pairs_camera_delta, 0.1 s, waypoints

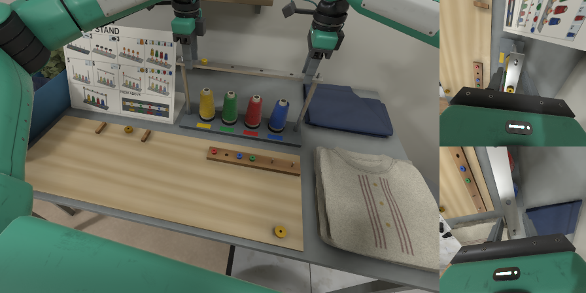R 241 -198 571, -2 64 77, 23 -74 63, 42. L -84 -254 613, -1 64 77, 21 -75 63, 42. Base. Head 15 50. Camera 538, 1 -64 -77

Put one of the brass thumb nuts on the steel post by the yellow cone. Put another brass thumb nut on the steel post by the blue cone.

R: position x=-1 y=-5 z=-12 rotation rx=-0.1 ry=+0.1 rz=+0.0 | L: position x=-4 y=-9 z=-11 rotation rx=+0.1 ry=-0.1 rz=-0.4 | base forward=+0 left=-1 turn_left=+0.0 | head pan=-0.1 tilt=-0.1
